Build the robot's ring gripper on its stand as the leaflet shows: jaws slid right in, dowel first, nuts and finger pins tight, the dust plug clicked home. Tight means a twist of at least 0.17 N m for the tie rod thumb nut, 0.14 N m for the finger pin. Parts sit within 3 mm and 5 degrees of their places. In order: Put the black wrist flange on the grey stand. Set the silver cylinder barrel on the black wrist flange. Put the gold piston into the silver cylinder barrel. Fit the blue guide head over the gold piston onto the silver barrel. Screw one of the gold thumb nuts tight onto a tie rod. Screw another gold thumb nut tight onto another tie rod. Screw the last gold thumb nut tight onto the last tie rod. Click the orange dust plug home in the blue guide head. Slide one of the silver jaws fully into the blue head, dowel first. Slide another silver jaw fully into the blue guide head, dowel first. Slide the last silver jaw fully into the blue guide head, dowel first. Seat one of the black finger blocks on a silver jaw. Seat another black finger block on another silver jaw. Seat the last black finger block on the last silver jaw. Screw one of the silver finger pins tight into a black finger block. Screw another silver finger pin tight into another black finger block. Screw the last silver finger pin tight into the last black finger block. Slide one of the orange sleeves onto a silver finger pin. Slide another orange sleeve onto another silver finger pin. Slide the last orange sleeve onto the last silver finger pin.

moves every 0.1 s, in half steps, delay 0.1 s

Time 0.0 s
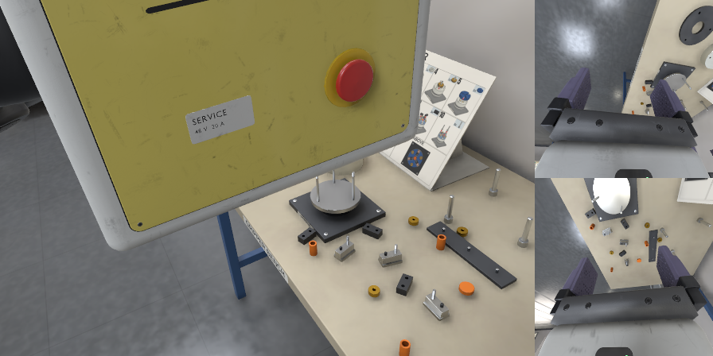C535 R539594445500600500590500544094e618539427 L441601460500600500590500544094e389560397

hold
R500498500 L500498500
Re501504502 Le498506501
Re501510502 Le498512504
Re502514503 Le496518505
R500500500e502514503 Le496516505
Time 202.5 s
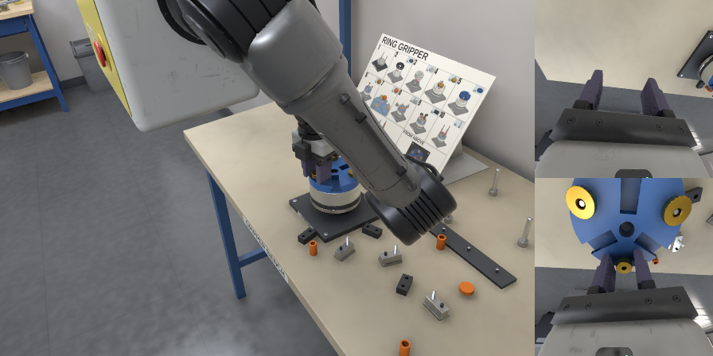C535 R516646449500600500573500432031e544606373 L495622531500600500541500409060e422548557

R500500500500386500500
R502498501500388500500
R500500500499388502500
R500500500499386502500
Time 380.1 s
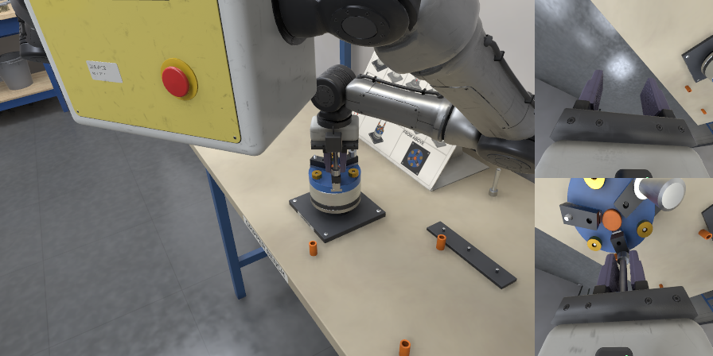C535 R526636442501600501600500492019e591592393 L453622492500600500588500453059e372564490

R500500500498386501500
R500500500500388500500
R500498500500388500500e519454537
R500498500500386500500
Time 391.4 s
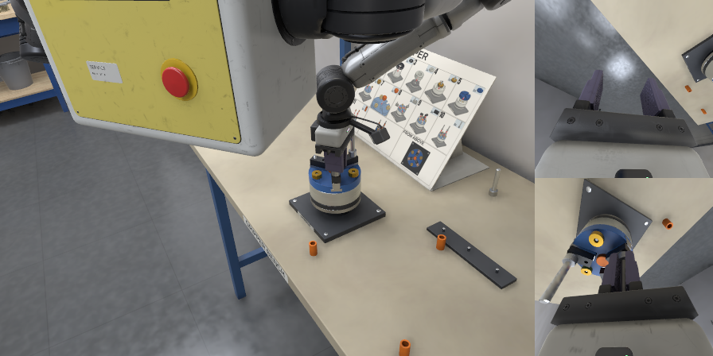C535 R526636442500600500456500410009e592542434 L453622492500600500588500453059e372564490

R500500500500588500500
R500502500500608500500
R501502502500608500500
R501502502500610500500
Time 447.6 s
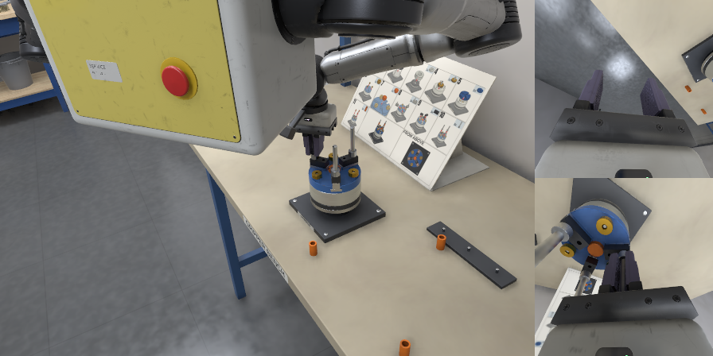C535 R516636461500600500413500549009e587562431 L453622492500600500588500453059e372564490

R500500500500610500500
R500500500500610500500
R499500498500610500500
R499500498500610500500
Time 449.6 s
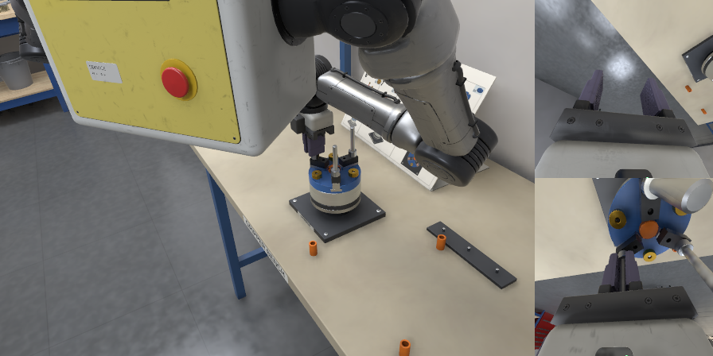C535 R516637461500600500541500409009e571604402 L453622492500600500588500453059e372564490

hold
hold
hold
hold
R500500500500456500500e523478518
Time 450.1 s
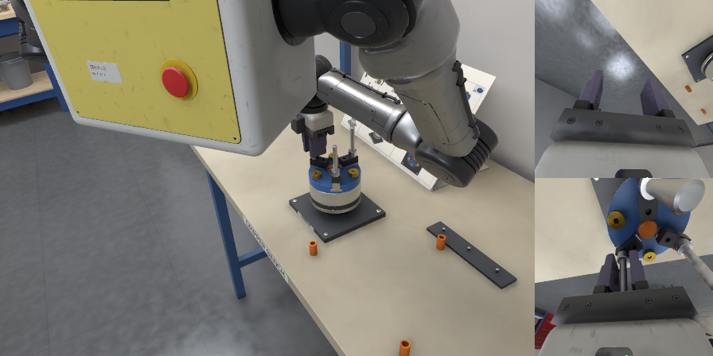C535 R516637461500600500540500408019e571604401 L453622492500600500588500453059e372564490

R498500501500412500500
R504498503500390500500
R500500500500390500500
R499500498500390500500
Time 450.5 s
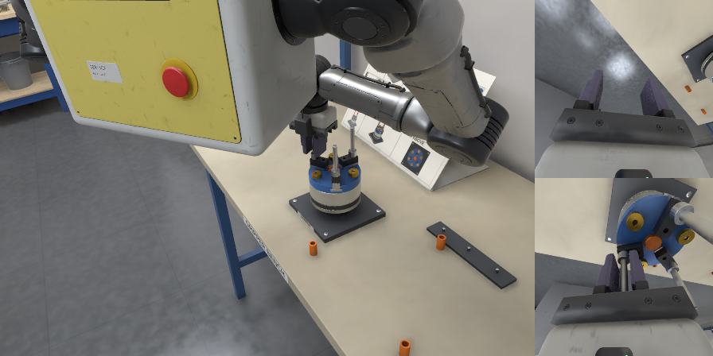C535 R516637461500600500585500447019e576598406 L453622492500600500588500453059e372564490

R500500500498390501500e530454532
R503498501498392501500
R501498502500400500480
R499500498500436500500
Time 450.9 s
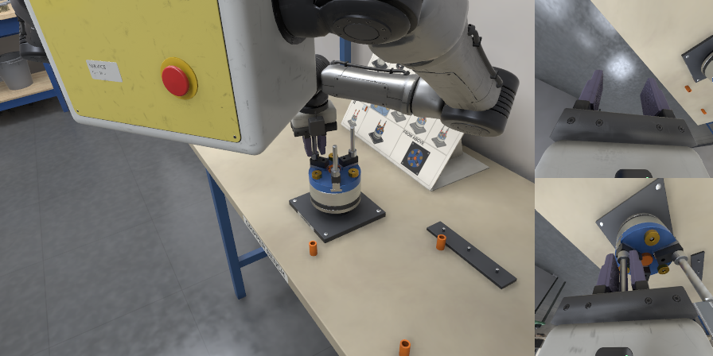C535 R516636461500600500598500522019e582589413 L453622492500600500588500453059e372564490

hold
R500500500500496500500
hold
hold
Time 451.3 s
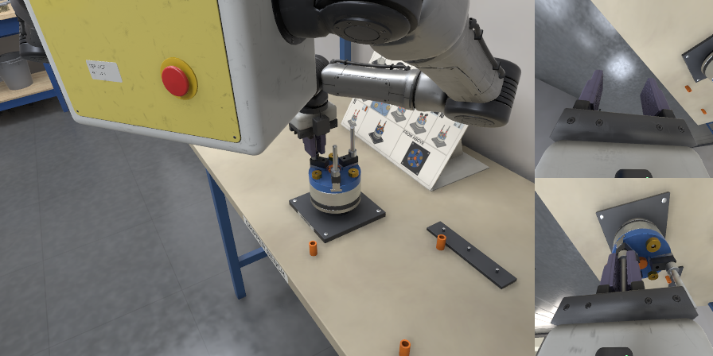C535 R516636461500600500591500541010e583586415 L453622492500600500588500453059e372564490

hold
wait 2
R500500500500526500500
R500500500500550500500
R500500500500564500500
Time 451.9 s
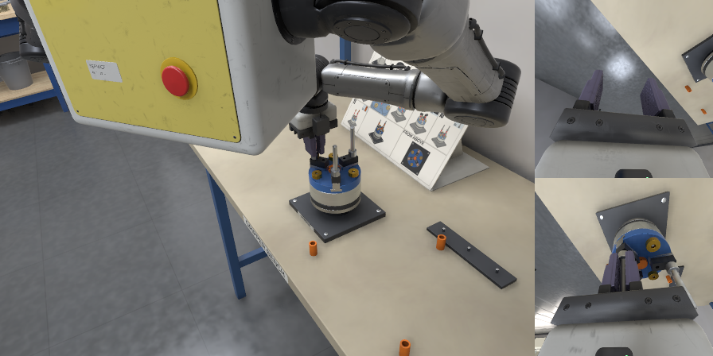C535 R516636461500600500594500535009e583587414 L453622492500600500588500453059e372564490

R500500500500566500500e490522485
R500500500500566500500
R500500500500560500500
R500500500500538500500
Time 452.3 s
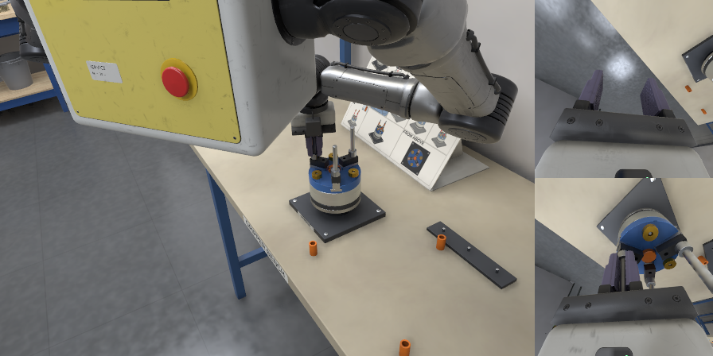C535 R516636461500600500599500490009e581592411 L453622492500600500588500453059e372564490

R501500502500516500500
hold
hold
R500506500
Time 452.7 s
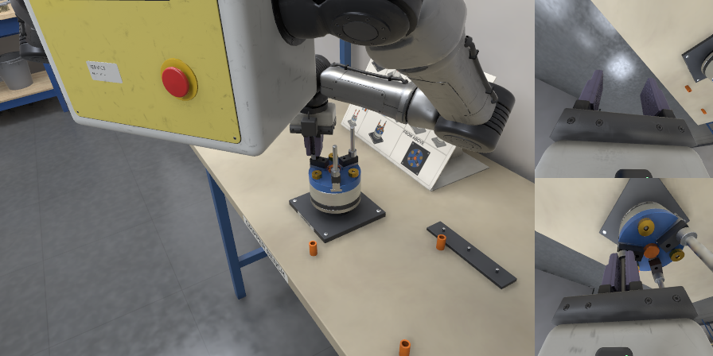C535 R516636461500600500596500473009e579594409 L453622492500600500588500453059e372564490

R501514497
R501520497
R502524495
R501528493
R502532490497502499500
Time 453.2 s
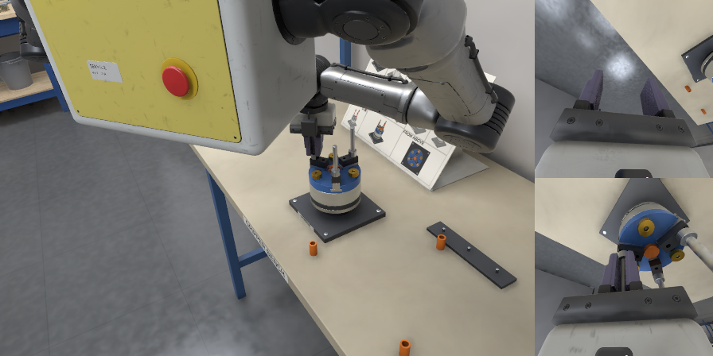C535 R516637461500600500596500473009e579594409 L453622492500600500588500453059e372564490

R502528490496516500500
R502528490498530501500
R502528490497540499500
R502528490498542501500
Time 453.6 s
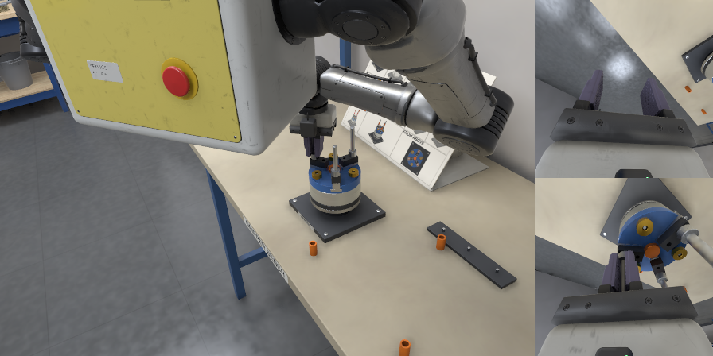C535 R516637461500600500593500464009e578595408 L453622492500600500588500453059e372564490

R503528492498542501500
R503528492497542499500e489516483
R503528492498542501500
R504528494500540500500
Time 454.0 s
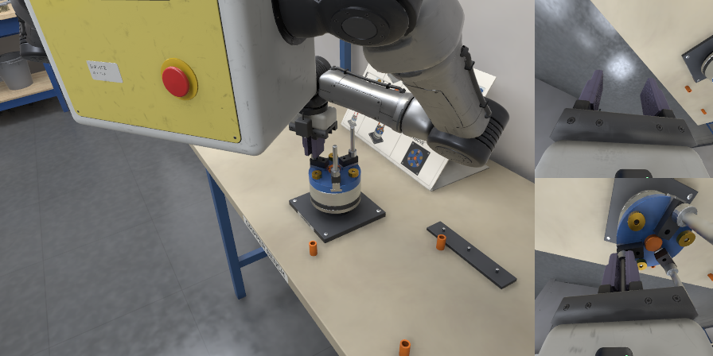C535 R516637461500600500579500439009e576598406 L453622492500600500588500453059e372564490

R503528492497542499500
R504528494497542499500
R505528493500542500500
R504528491500540500500
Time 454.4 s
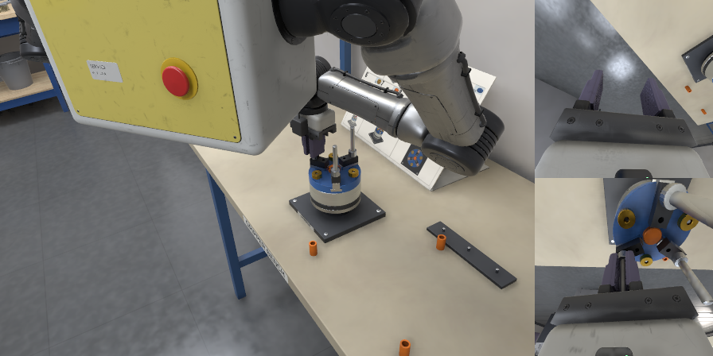C535 R516637461500600500560500420010e573601404 L453622492500600500588500453059e372564490

R504528491497528499500
hold
hold
hold
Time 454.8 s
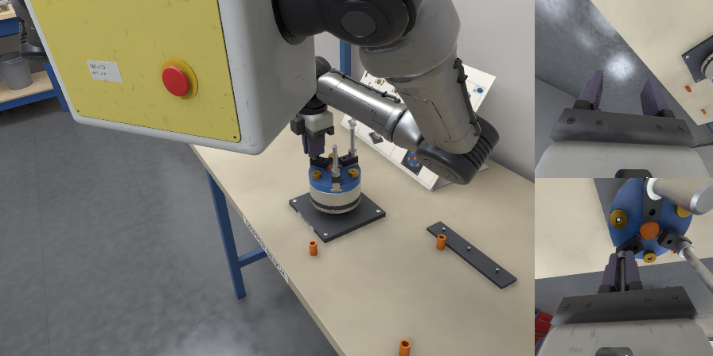C535 R516637461500600500545500411009e571603402 L453622492500600500588500453059e372564490

R504514495500502500500
R504502500500502500510
R503498501
R503494501
hold
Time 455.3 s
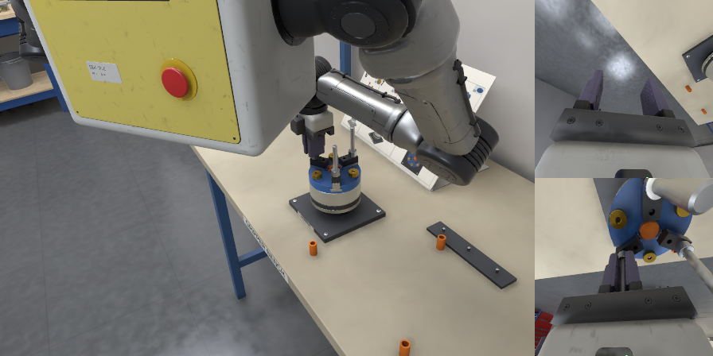C535 R516637461500600500544500410009e571604402 L453622492500600500588500453059e372564490

hold
hold
hold
hold
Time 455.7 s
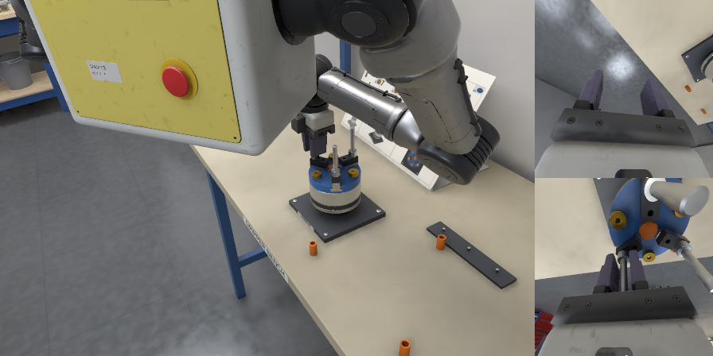C535 R516636461500600500544500410019e571603402 L453622492500600500588500453059e372564490

hold
R500502500500500500480
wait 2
R500500500
hold
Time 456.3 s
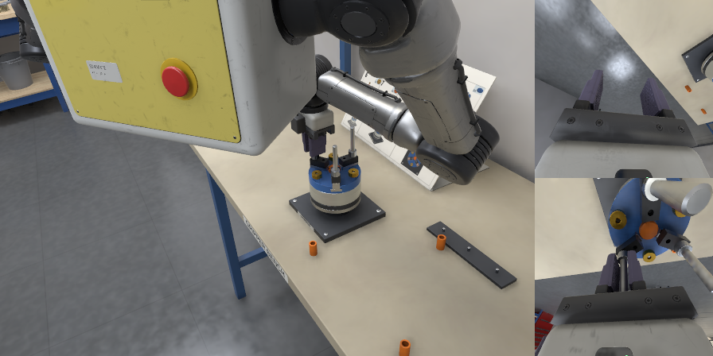C535 R516636461500600500544500410011e571603402 L453622492500600500588500453059e372564490

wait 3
R499508498
R501514497
R500520496
R501528493
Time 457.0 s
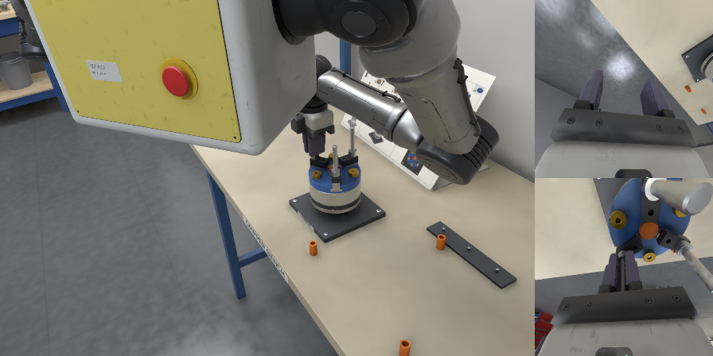C535 R516636461500600500544500410009e571603402 L453622492500600500588500453059e372564490

R500532491
R501534488497502499500
R501532488497514499500e498508487
R501532488497530499500e492514484
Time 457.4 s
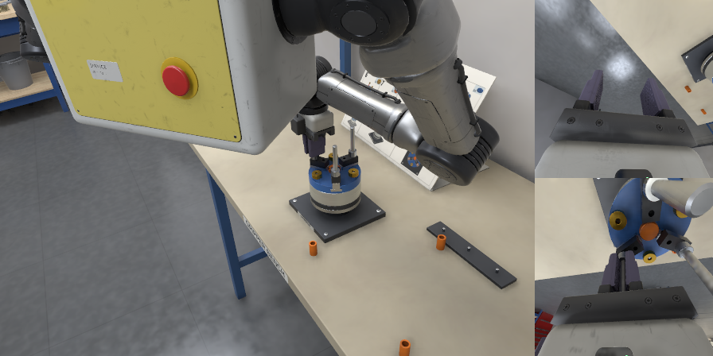C535 R516637461500600500544500410010e571604401 L453622492500600500588500453059e372564490

R501532488497540499500e485518479
R501532488497544499500e481520476
R501532488497544499500
R501532488497542499500
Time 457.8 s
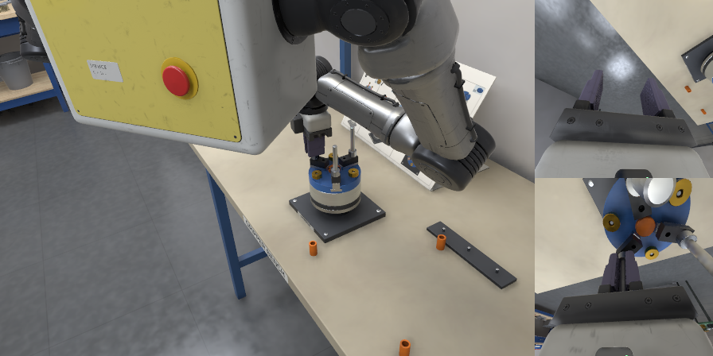C535 R516637461500600500523500403010e569605400 L453622492500600500588500453059e372564490

R501532488497542499500
R501532488497542499500
R501532488497542499500
R501532488497542499500
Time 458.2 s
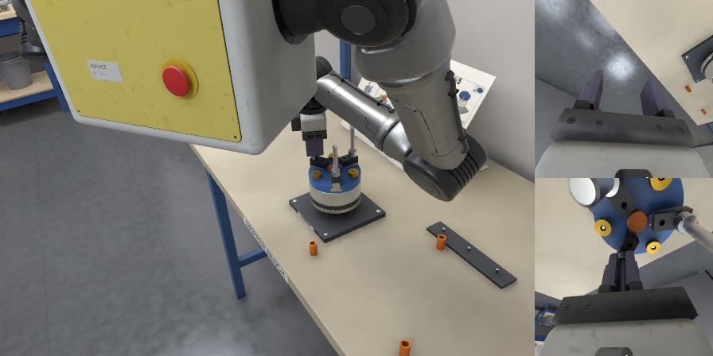C535 R516637461500600500495500400010e565608397 L453622492500600500588500453059e372564490

R501532488497544499500
R501532488497540499500e482514478
R501532488497528499500e491510482
hold
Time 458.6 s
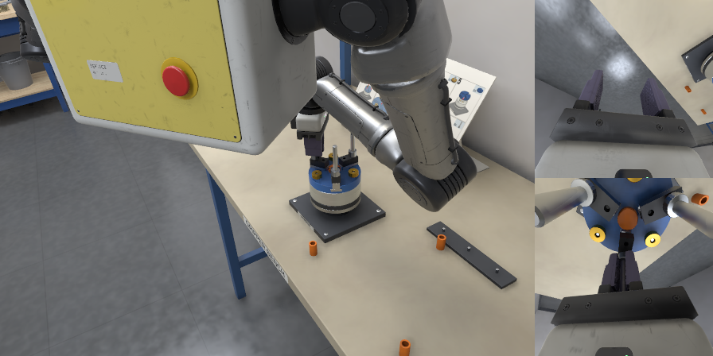C535 R516637461500600500468500405010e561611395 L453622492500600500588500453059e372564490

hold
hold
R499516494
R499502498500502500510
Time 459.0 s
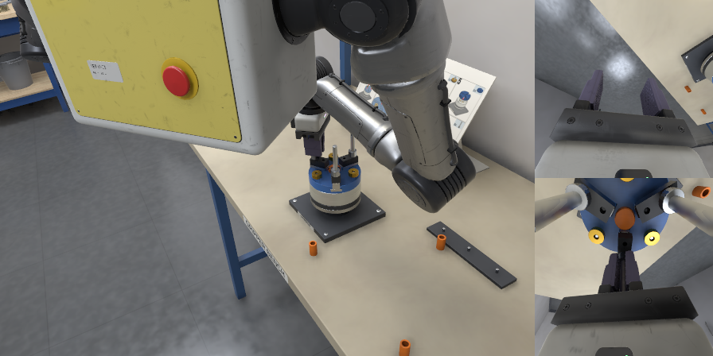C535 R516637461500600500464500407009e560611395 L453622492500600500588500453059e372564490

R499498498
R499494498
hold
hold
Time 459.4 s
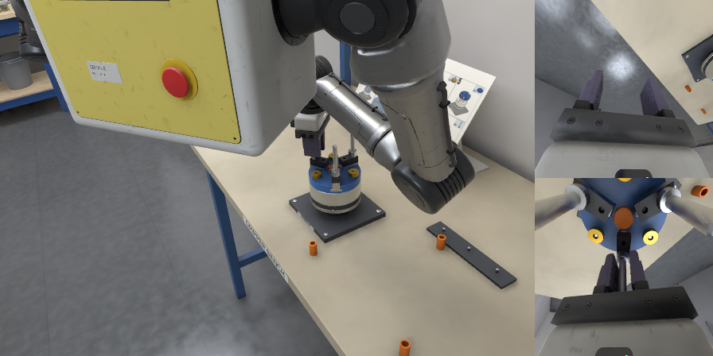C535 R516636461500600500463500407019e560611395 L453622492500600500588500453059e372564490

hold
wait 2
R500482500
R500458500
R499426503e527474540
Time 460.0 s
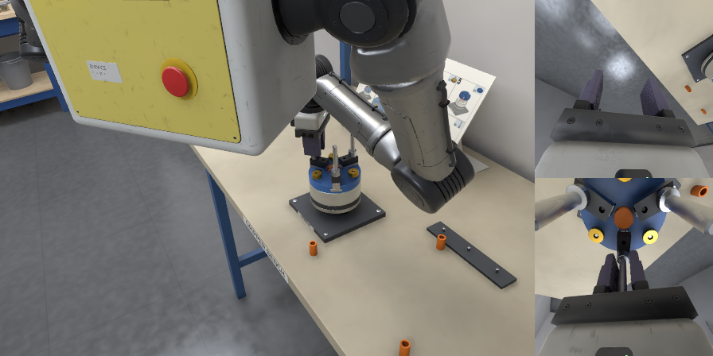C535 R516635461500600500463500407019e560611395 L453622492500600500588500453059e372564490

R498406501e568440571
R502400495e588416583
R502412481498496501514e578416570
R495462455498478501500e557448523
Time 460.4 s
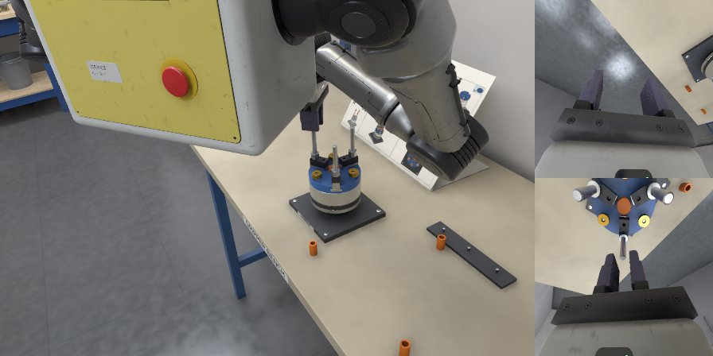C535 R516617461500600501463501407019e571601407 L453622492500600500588500453059e372564490

R490518433498460501500e539484480
R487562421498454501500
R489582425498456501500
R489590429500458500500
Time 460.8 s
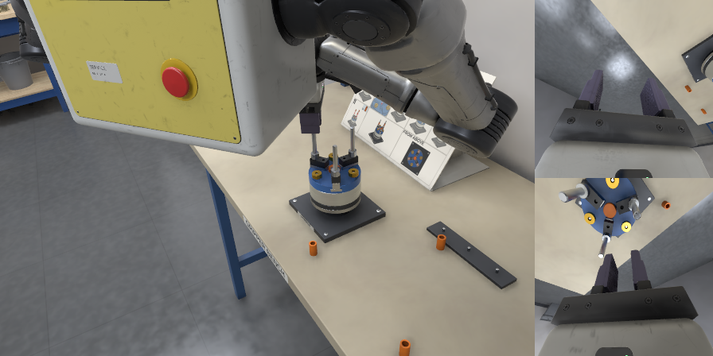C535 R514617449500600501485501401028e580595406 L453622492500600500588500453059e372564490

R489590429500460500500
R489588429500460500500e515508450
R490588429500460500500e513506455
R491588430500460500500e509508457
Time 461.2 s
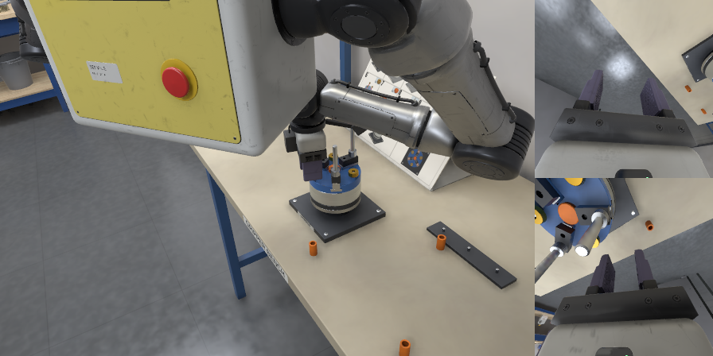C535 R512636434500600501515500401033e583599395 L453622492500600500588500453059e372564490

R490588433498462501500e505510461
R491580448498470501500e499510471
R496572466500482500500e495510478
R499554485500492500500
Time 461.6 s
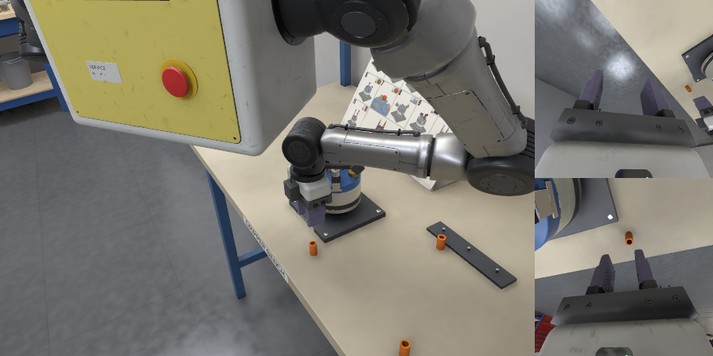C535 R510654421500600500540500408033e584600387 L453622492500600500588500453059e372564490

R499538494
R498520501
hold
R500500500
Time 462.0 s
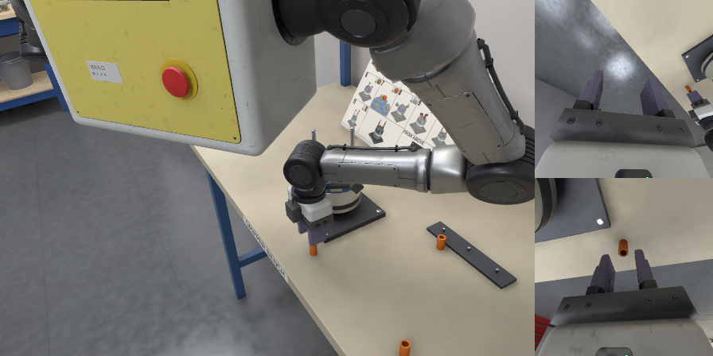C535 R510663419500600500543500410033e582602385 L453622492500600500588500453059e372564490

hold
R500502500
R500512500
R500524500501498502500
R500532500
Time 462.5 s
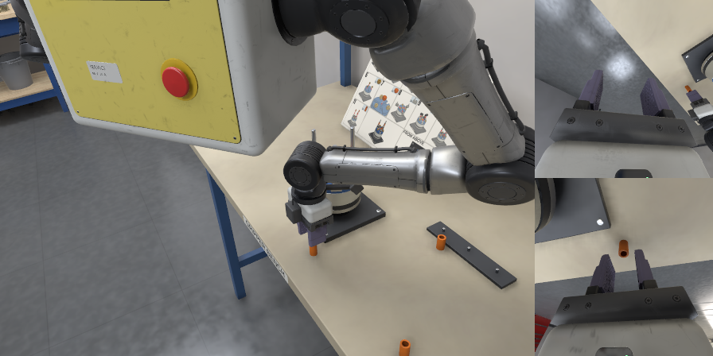C535 R510664419500600500543500410033e582602385 L453622492500600500588500453059e372564490

R500536500
R500532500
R500524500
hold
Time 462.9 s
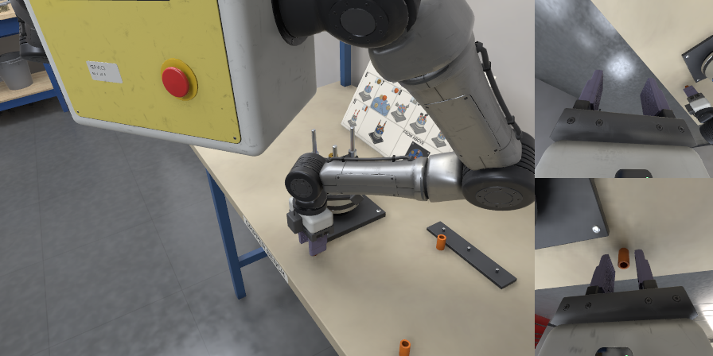C535 R510671419499600500544500410033e581604384 L453622492500600500588500453059e372564490

R500504500
hold
R500500500500500500466
hold
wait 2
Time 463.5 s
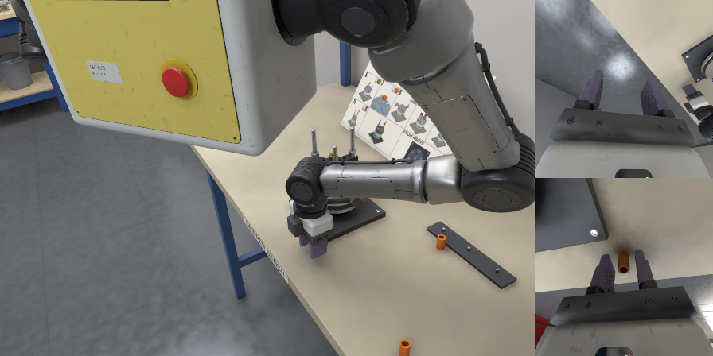C535 R510672419499600500544501410033e580604383 L453622492500600500588500453059e372564490

hold
hold
hold
hold
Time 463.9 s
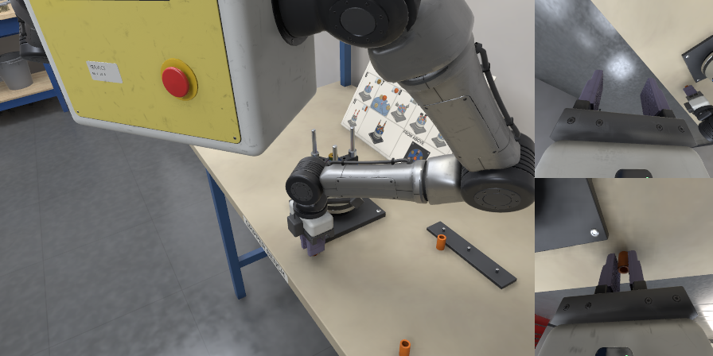C535 R510672419499600500544501410016e580604383 L453622492500600500588500453059e372564490

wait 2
R500482500e506492508
R500462500e512488510
R501434502e516486510
R503414501e519484511
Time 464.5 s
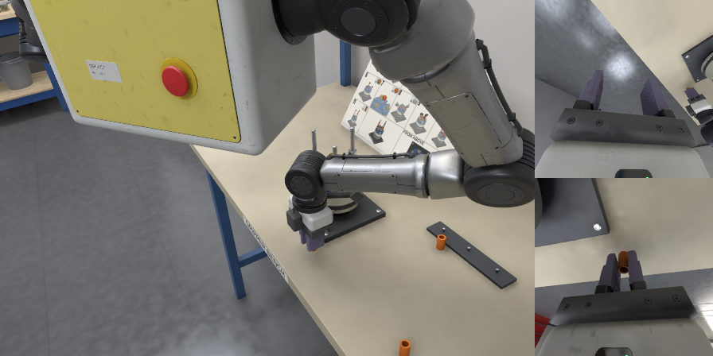C535 R510667419500600501544501410016e581603384 L453622492500600500588500453059e372564490

R500400500e519482515
R500394500e515482521
R500392500e511484526
R500392500e507486530
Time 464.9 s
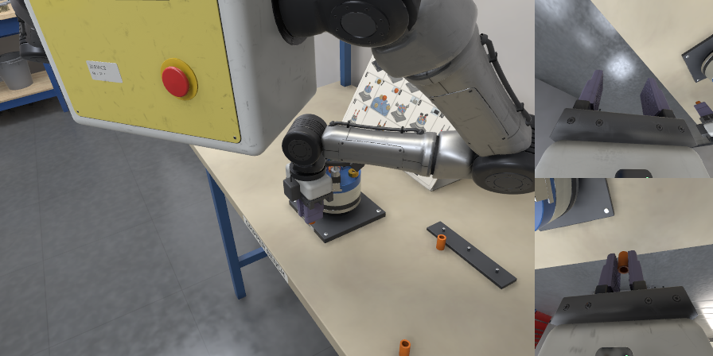C535 R510646419499600501544501410016e585599387 L453622492500600500588500453059e372564490

R500394500e499486534
R500396504e500484543
R508404516499494498500e510462564
R519416528499486498500e528434580
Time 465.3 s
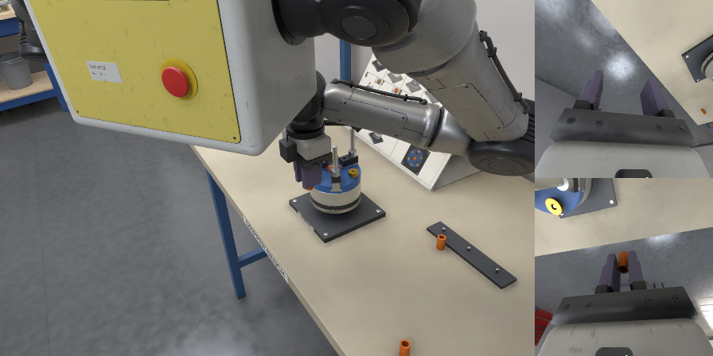C535 R510624419499600501544501410016e587596394 L453622492500600500588500453059e372564490

R529442544500476500500e541418571
R536466553498468501500e543424545
R542484560498464501500e540438520
R544494565500464500500e535448507
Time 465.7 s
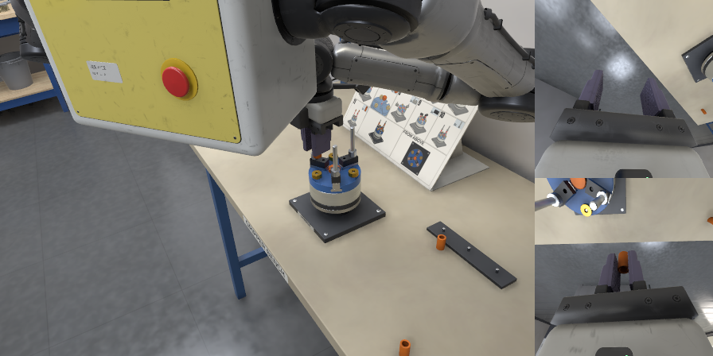C535 R516613429500600500560500420016e594582407 L453622492500600500588500453059e372564490

R545498567501464502500e529452503
R545498567501464502500
R545498567500464500500
R543498566502464499500
